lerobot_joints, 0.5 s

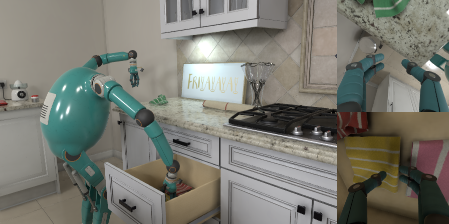R joints 32 68 -75 57 -46 33 -134, 243 -525 464, -2 25 -97, 5 -97 -25, 27, tips 0 -23 146, 12 22 147, -12 22 147. L joints 127 73 -84 96 -68 95 -94, 503 222 1058, 0 -1 -100, -82 -58 0, 38, tips 0 28 145, 12 -27 147, -12 -27 147. Torso joints 421. Base. Camera -569 -1666 1242, 58 79 -19, 80 -60 -3
{"right_j1.pos": 31.7, "right_j2.pos": 67.7, "right_j3.pos": -74.7, "right_j4.pos": 56.8, "right_j5.pos": -45.8, "right_j6.pos": 32.5, "right_j7.pos": -133.6, "right_grip.pos": 22, "right_thumb_x.pos": 0.0, "right_thumb_y.pos": -22.7, "right_thumb_z.pos": 145.5, "right_index_x.pos": 11.5, "right_index_y.pos": 21.6, "right_index_z.pos": 146.6, "right_middle_x.pos": -11.5, "right_middle_y.pos": 21.6, "right_middle_z.pos": 146.5, "left_j1.pos": 126.5, "left_j2.pos": 73.0, "left_j3.pos": -84.3, "left_j4.pos": 96.1, "left_j5.pos": -67.9, "left_j6.pos": 95.0, "left_j7.pos": -93.9, "left_grip.pos": 30, "left_thumb_x.pos": 0.0, "left_thumb_y.pos": 28.1, "left_thumb_z.pos": 145.4, "left_index_x.pos": 11.5, "left_index_y.pos": -26.9, "left_index_z.pos": 146.7, "left_middle_x.pos": -11.5, "left_middle_y.pos": -26.9, "left_middle_z.pos": 146.7, "t1.pos": 420.8, "forward.pos": 0.0, "left.pos": 0.0, "turn_left.pos": 0.0}

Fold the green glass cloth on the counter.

{"right_j1.pos": 32.9, "right_j2.pos": 76.8, "right_j3.pos": -77.0, "right_j4.pos": 69.7, "right_j5.pos": -48.5, "right_j6.pos": 29.5, "right_j7.pos": -127.0, "right_grip.pos": 22, "right_thumb_x.pos": 0.0, "right_thumb_y.pos": -23.5, "right_thumb_z.pos": 145.4, "right_index_x.pos": 11.5, "right_index_y.pos": 22.1, "right_index_z.pos": 146.7, "right_middle_x.pos": -11.5, "right_middle_y.pos": 21.6, "right_middle_z.pos": 146.7, "left_j1.pos": 126.5, "left_j2.pos": 73.0, "left_j3.pos": -84.3, "left_j4.pos": 96.1, "left_j5.pos": -67.9, "left_j6.pos": 95.0, "left_j7.pos": -93.9, "left_grip.pos": 30, "left_thumb_x.pos": 0.0, "left_thumb_y.pos": 28.2, "left_thumb_z.pos": 145.4, "left_index_x.pos": 11.5, "left_index_y.pos": -27.0, "left_index_z.pos": 146.7, "left_middle_x.pos": -11.5, "left_middle_y.pos": -27.0, "left_middle_z.pos": 146.8, "t1.pos": 420.8, "forward.pos": -0.1, "left.pos": -0.1, "turn_left.pos": 0.0}
